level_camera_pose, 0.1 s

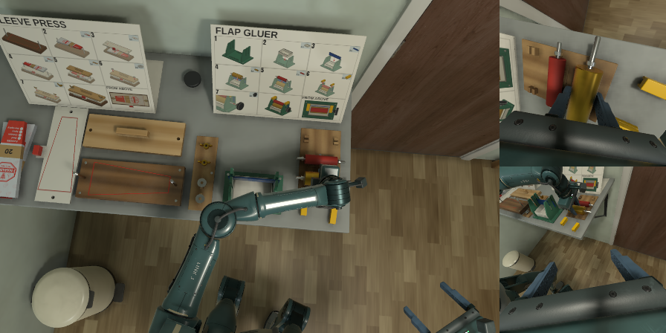R 431 917 -108, -39 64 66, 86 1 50, 100. L 226 1087 221, 1 94 34, -8 34 -94, 43. Base. Camera 1122, 1 97 23, 100 -1 0
R608729223461564566586501550100 L556772305501594534492534406043 B500500500

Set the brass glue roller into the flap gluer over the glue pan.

L556770305502594534492534406034
